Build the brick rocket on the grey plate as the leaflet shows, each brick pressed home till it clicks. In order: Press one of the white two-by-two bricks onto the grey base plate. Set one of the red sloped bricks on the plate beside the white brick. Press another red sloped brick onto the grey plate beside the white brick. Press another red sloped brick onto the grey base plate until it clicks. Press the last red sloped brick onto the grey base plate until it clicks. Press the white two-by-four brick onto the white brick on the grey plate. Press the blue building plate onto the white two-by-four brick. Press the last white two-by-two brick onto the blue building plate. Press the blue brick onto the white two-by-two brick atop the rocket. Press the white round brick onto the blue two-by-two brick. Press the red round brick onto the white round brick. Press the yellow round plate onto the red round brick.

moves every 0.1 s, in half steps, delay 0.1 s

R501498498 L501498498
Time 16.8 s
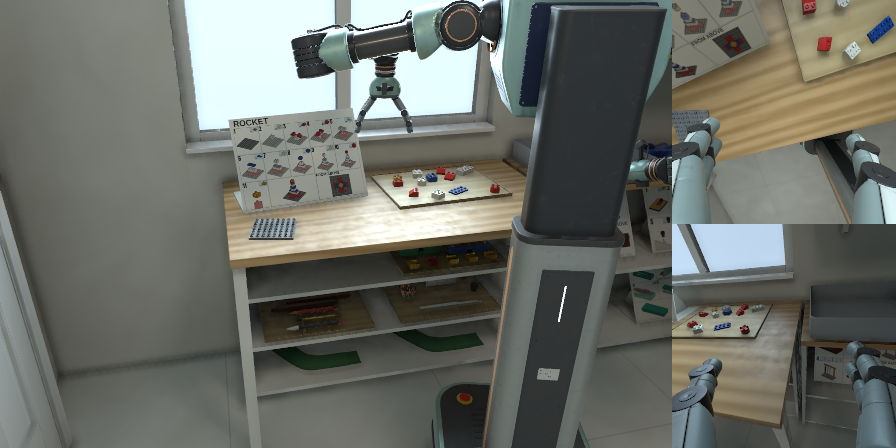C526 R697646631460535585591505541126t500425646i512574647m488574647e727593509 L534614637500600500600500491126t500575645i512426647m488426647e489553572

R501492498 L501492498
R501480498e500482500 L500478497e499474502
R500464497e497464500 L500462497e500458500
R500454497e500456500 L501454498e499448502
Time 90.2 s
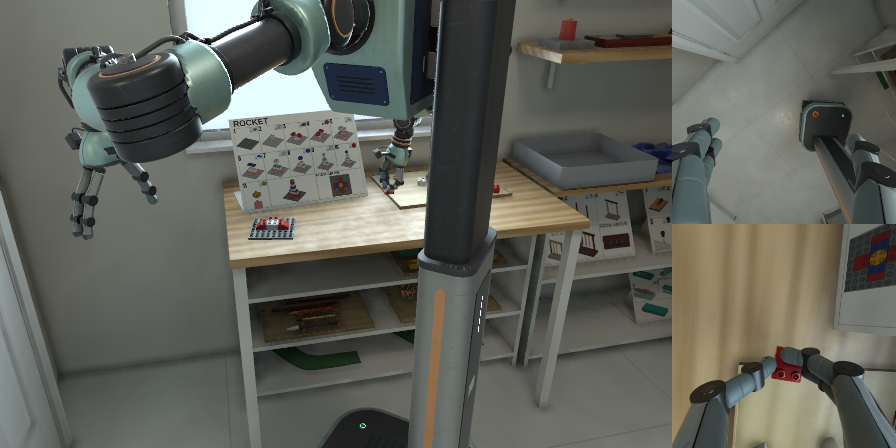C526 R541668660481598511457482589014t500483644i512505642m488525647e599555620 L409600461500600500547500588126t500575645i512426647m488426647e452539394

R428492451519470497500m500483495
R423492452517470496500t500507498i500502501
R423494452514468495500t500507498i500502501m500486496
R422496450508466492500t500506498i500503500m500487496
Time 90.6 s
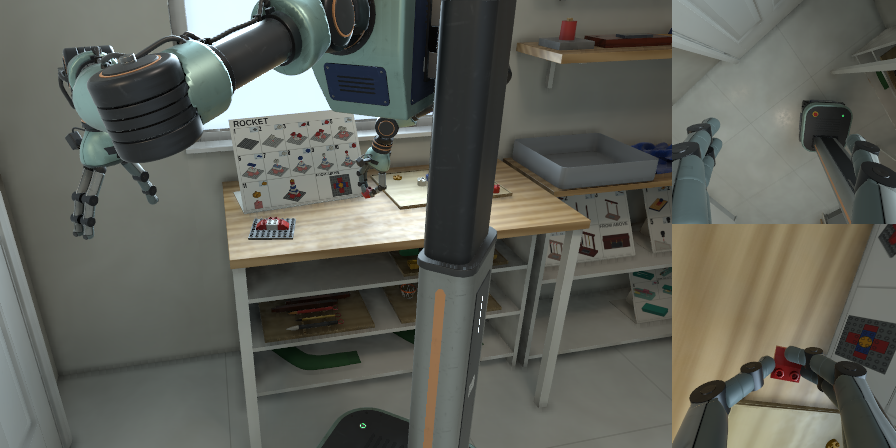C526 R523666648478595521436470570017t500482645i512509644m488524647e599567611 L409600461500600500547500588126t500575645i512426647m488426647e452539394

R422496450505466489500t500505498i500503500m500488496
R419496451503464488500i500503501m500489497
R420496449502464490500i500501501m500487496
R425496453500466490500t500510497i500498500m500485496
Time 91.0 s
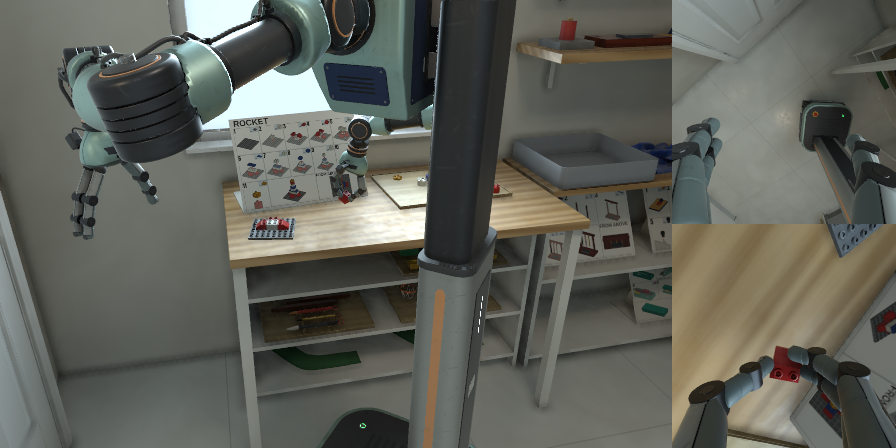C526 R505666637481596519417474550020t500481645i512512644m488523647e589586598 L409600461500600500547500588126t500575645i512426647m488426647e452539394

R423498452498466489500t500510496m500485495
R427498455495468488500t500511496i500497499m500484495
R434498459490468489500t500510497m500485496
R437498462486468490500t500509497m500486496
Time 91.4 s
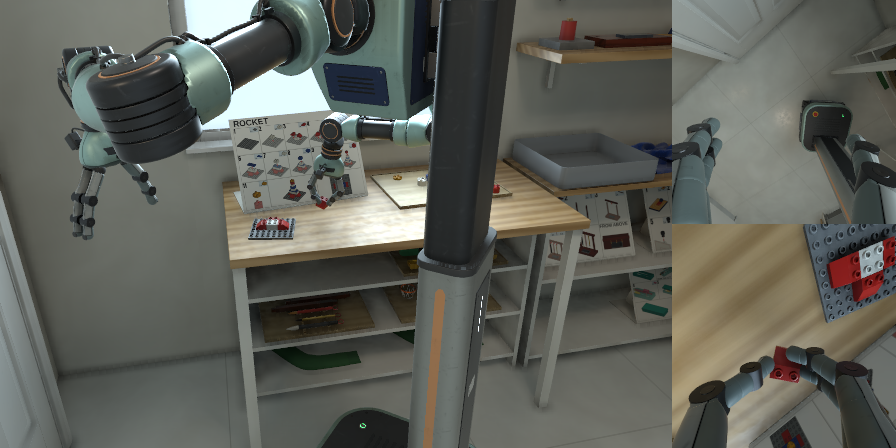C526 R489666627485598512406482528018t500481645i512510644m488523647e571598586 L409600460500600500547500588126t500575645i512426647m488426647e452539394

R435500461484470490500t500508497i500501500m500487496
R435500461484470490500t500507498
R439498462483470492500t500506498i500502501m500488497
R437498462481468493500
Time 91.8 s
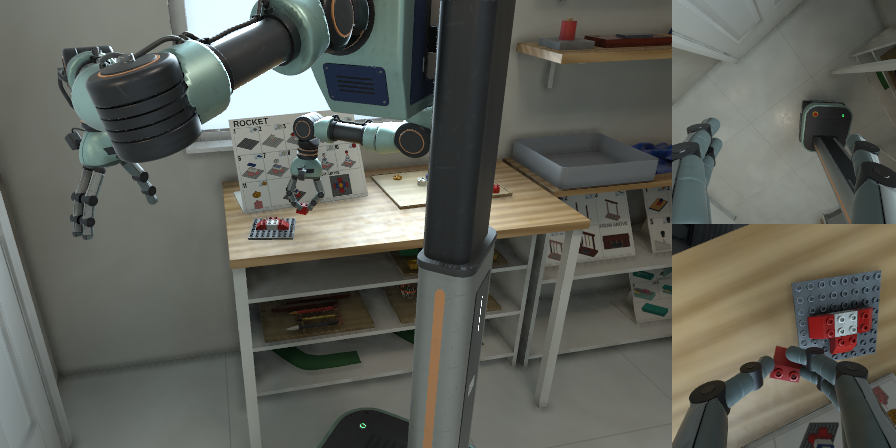C526 R474666618491600497401492506018t500481645i512510644m488523647e552602582 L409600461500600500547500588126t500575645i512426647m488426647e452539394

R437500464483468494500m500487496
R435502463486470497500i500501500
R435504461486470499500t500506498m500488496
R448506467490474500500
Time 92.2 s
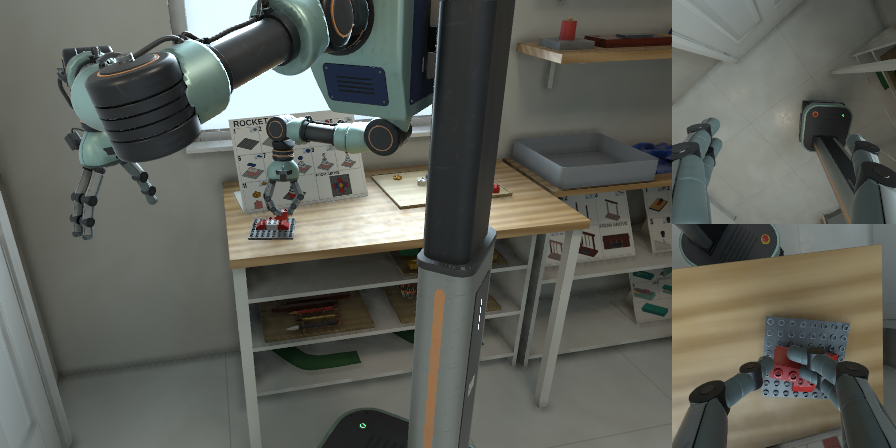C526 R460666609498599484402495483019t500481645i512511645m488523647e533601580 L409600461500600500547500588126t500575645i512426647m488426647e452539394

R464510477496482501500m500487496
R484506488500492502500t500508498i500499500
Rt500509497m500486496
hold
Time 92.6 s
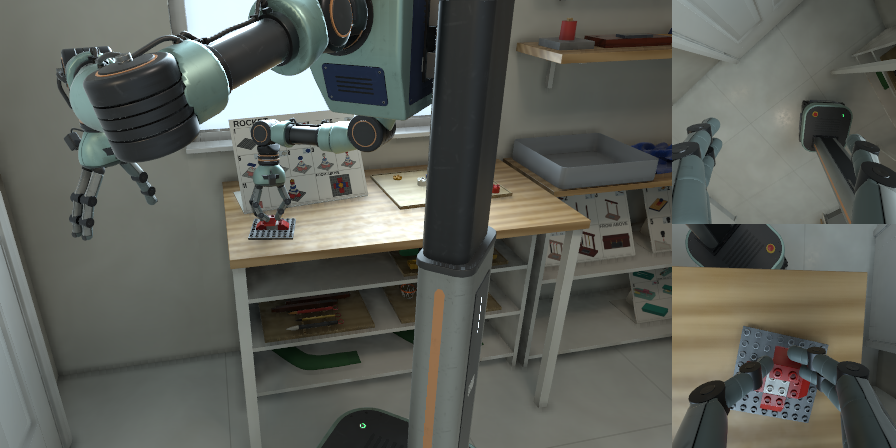C526 R453668604500598481404494472019t500481645i512511644m488523647e523598579 L409600461500600500547500588126t500575645i512426647m488426647e452539394

Rt500508498m500488497
hold
Rt500506498i500501500m500489497
R501500502t500505498i500502500
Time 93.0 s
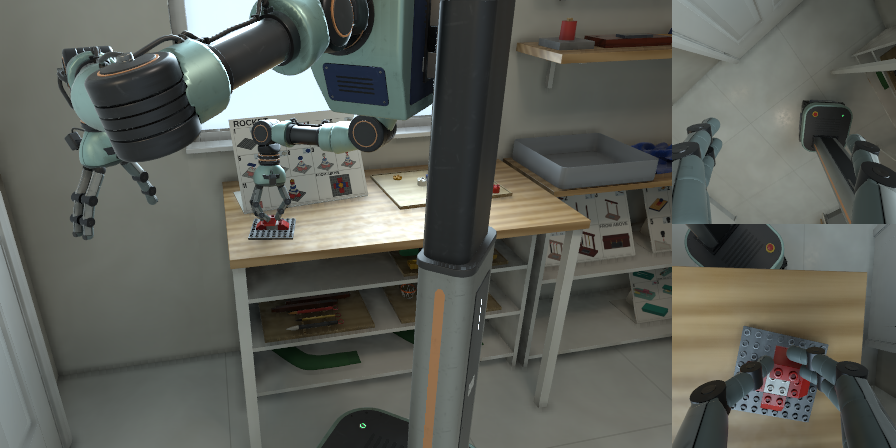C526 R453668605500598481404494472019t500481645i512511644m488523647e523598579 L409600461500600500547500588126t500575645i512426647m488426647e452539394

R503500505t500504498m500490497
Rt500504499i500502501
Rt500506498m500489496
Rt500509497i500498499m500487496
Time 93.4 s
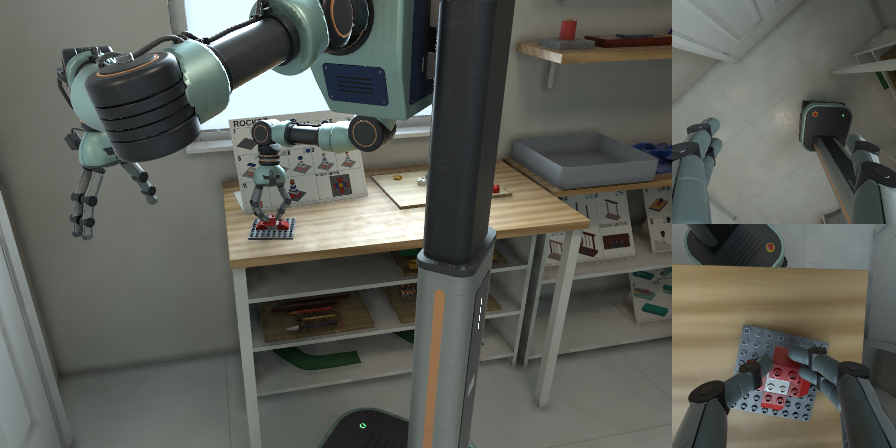C526 R453668605500598481404494472021t500480646i512513645m488523647e523598580 L409600461500600500547500588126t500575645i512426647m488426647e452539394

Rt500510497i500497499
R502502499500498500500
R504506499500496502500
R504514499
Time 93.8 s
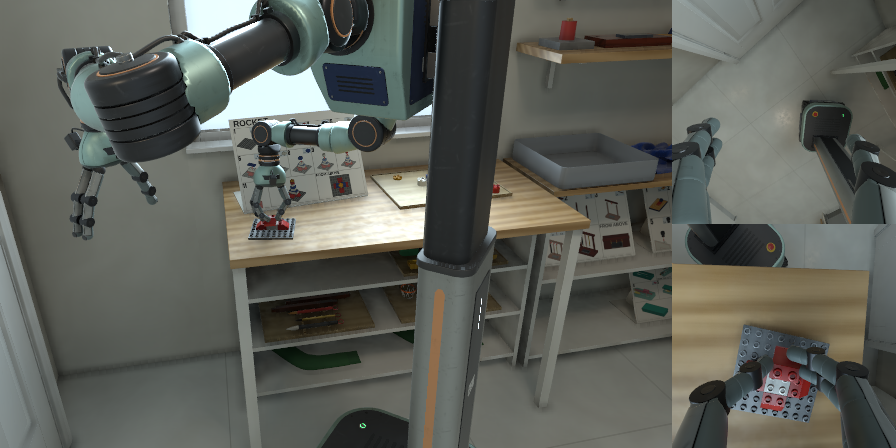C526 R453669605500598481404494471019t500480645i512511644m488523647e523598580 L409600460500600500547500588126t500575645i512426647m488426647e452539394

R506524499t500507497i500501500m500489497
R504524501
R501516504t500506498i500502501
R501510504t500507498i500501501m500488497
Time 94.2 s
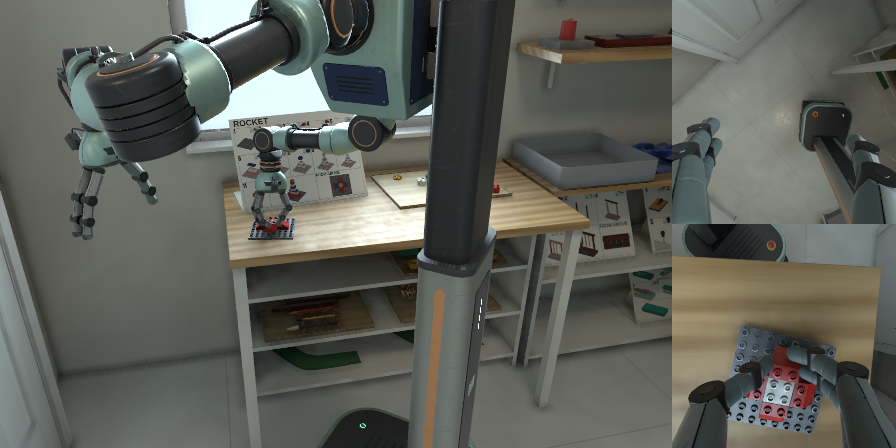C526 R454674605499598480405494471020t500480645i512511644m488523647e523598580 L409600461500600500547500588126t500575645i512426647m488426647e452539394

R503508503t500509497i500499500m500487496
R502504500
R502500500
hold
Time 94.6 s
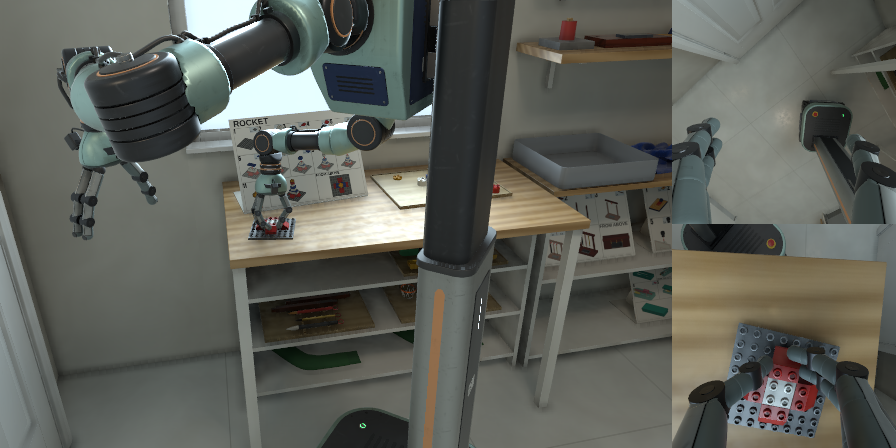C526 R454675605499598481405493471019t500480645i512511645m488523647e522598580 L409600461500600500547500588126t500575645i512426647m488426647e452539394

Rt500508498m500488497
hold
R502502500i500501500
R502506500t500507498m500489497
R502510499t500506498i500502500m500490497
R502514499
R502518499
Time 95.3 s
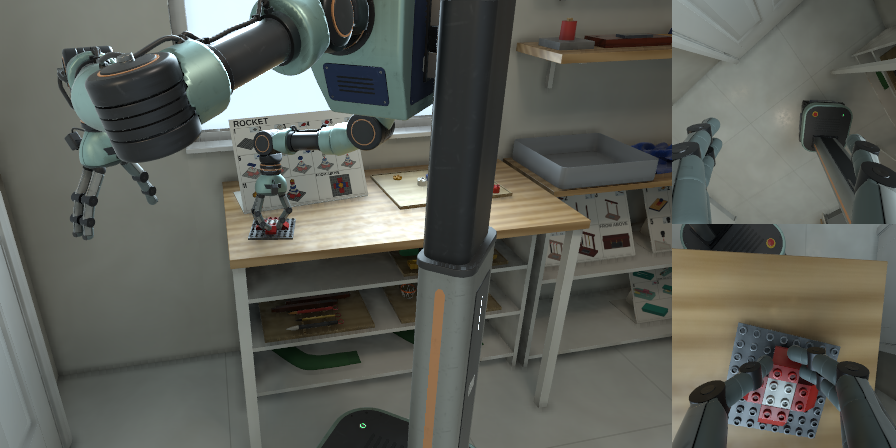C526 R454676605499598481405493471020t500480645i512512644m488522647e522598581 L409600460500600500547500588126t500575645i512426647m488426647e452539394

R502518499t500508497i500499500m500488497
R505516497t500511496i500497499m500486496
R504516499t500515495i500495499m500485496
Rt500517494i500493498m500484495
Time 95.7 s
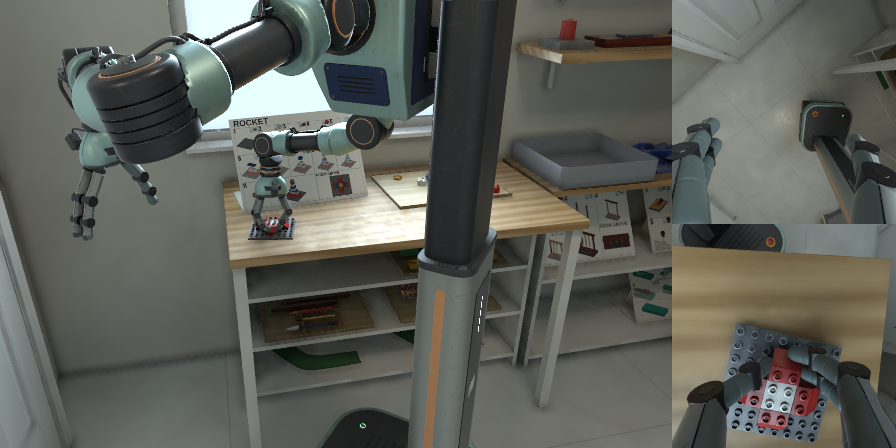C526 R454677605499598481405493471020t500481644i512512644m488522647e521597581 L410600460500600500547500588126t500575645i512426647m488426647e452539394

Rt500517494i500493498m500483495
hold
R502510499t500508497i500498499m500491498
R502502499t500499500i500501500m500499500
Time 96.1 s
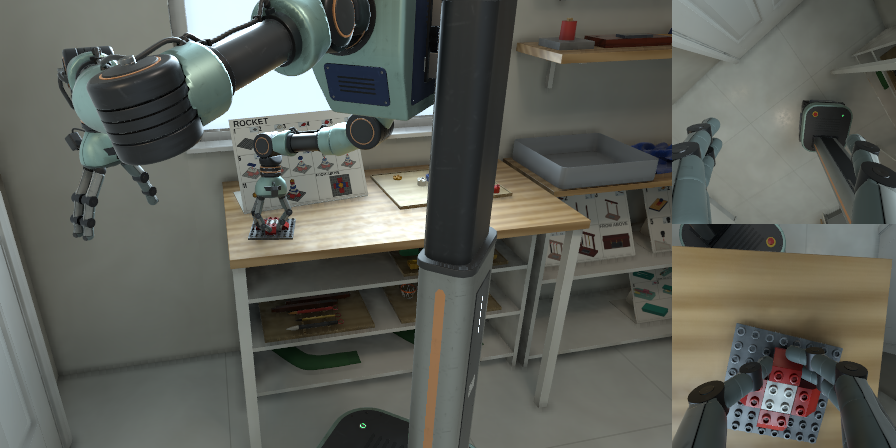C526 R454677605499598481405494471018t500481644i512510644m488523647e521597581 L410600460500600500547500588126t500575645i512426647m488426647e452539394

R502496500t500498500i500503500m500501500
Rt500497500i500505501m500502500
R502494499t500497500i500505501m500503500
R504492499t500492500i500513501m500508499
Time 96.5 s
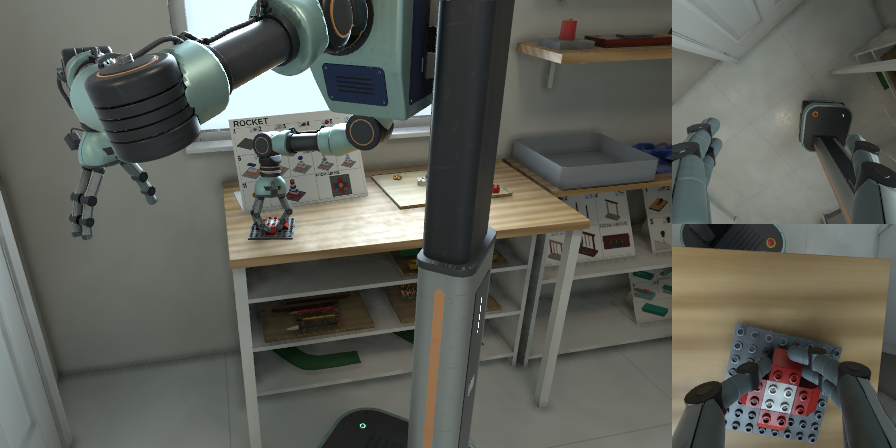C526 R454677605499598481405494471024t500478644i512513644m488525647e522598581 L409600461500600500547500588126t500575645i512426647m488426647e452539394

R504492501t500491501i500515502m500508500
Ri500513502m500504500
Rt500496501i500508501
R502500500
